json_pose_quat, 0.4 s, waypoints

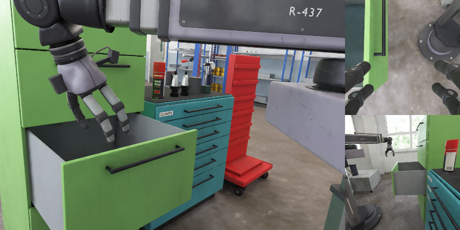R 504 -88 894, -29 -29 -91, -71 71 0, 88, tips 19 -52 147, 18 52 146, -18 52 146, -18 -52 146. Camera 367 402 1047, -1 -97 -24, -100 0 7
{"arm": {"position": [0.504, -0.088, 0.894], "rotation": [0.194, 0.374, -0.903, 0.080], "gripper": 0.088, "thumb": [0.019, -0.052, 0.147], "index": [0.018, 0.052, 0.146], "middle": [-0.018, 0.052, 0.146], "ring": [-0.018, -0.052, 0.146]}}

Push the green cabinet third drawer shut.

{"arm": {"position": [0.505, -0.088, 0.806]}}
